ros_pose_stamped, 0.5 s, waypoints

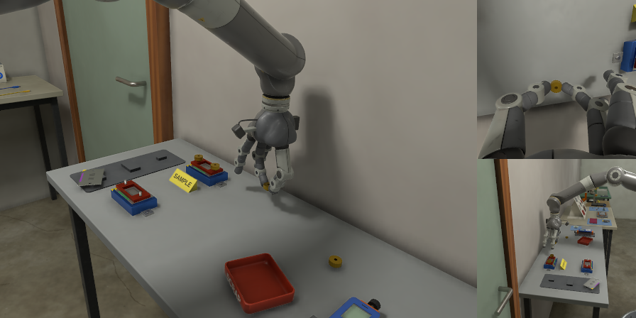R 774 161 69, 0 0 -100, -4 100 0, 18, tips 0 -23 175, 30 95 176, 0 19 178, -30 99 175. Camera 375 -474 457, 41 82 -41, 90 -43 4
pose: {position: {x: 0.7736, y: 0.1613, z: 0.0689}, orientation: {x: 0.021, y: -1.000, z: 0.000, w: 0.001}}
gripper: {position: 0.0185}
thumb: {thumb_x: 0.0000, thumb_y: -0.0226, thumb_z: 0.1754}
index: {index_x: 0.0303, index_y: 0.0949, index_z: 0.1760}
middle: {middle_x: 0.0000, middle_y: 0.0192, middle_z: 0.1778}
ring: {ring_x: -0.0303, ring_y: 0.0995, ring_z: 0.1748}

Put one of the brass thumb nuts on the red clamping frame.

pose: {position: {x: 0.6876, y: 0.2133, z: 0.0889}, orientation: {x: 0.284, y: -0.959, z: 0.000, w: 0.001}}
gripper: {position: 0.0035}
thumb: {thumb_x: 0.0000, thumb_y: -0.0159, thumb_z: 0.1732}
index: {index_x: 0.0303, index_y: 0.0948, index_z: 0.1761}
middle: {middle_x: 0.0000, middle_y: 0.0083, middle_z: 0.1741}
ring: {ring_x: -0.0303, ring_y: 0.0993, ring_z: 0.1750}
